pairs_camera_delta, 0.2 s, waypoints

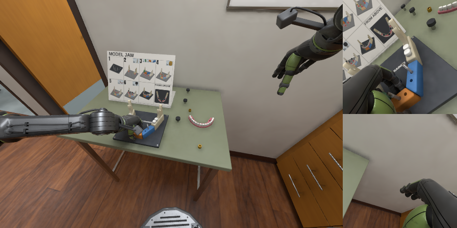R 353 -104 391, 1 71 70, 46 -63 63, 96, tips 15 -12 123, 21 106 124, 4 106 125, -13 107 122, -28 104 102. L -165 92 566, 0 69 72, -26 70 -67, 34, tips 15 -22 124, 23 -71 125, 7 -71 125, -10 -40 63, -22 -39 56. Base. Head -3 44. Camera 1354, 0 -72 -70

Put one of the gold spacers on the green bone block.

R: position x=+0 y=+0 z=+0 | L: position x=+0 y=-11 z=-9 rotation rx=-0.3 ry=+0.4 rz=+0.3 grip=-1 thumb thumb_x=+0 thumb_y=+1 thumb_z=+0 index index_x=+0 index_y=+0 index_z=+0 middle middle_x=+0 middle_y=+0 middle_z=+0 ring ring_x=+0 ring_y=-1 ring_z=+2 little little_x=+0 little_y=+0 little_z=+1 | base forward=+0 left=+0 turn_left=+0.0 | head pan=+0.7 tilt=-0.1
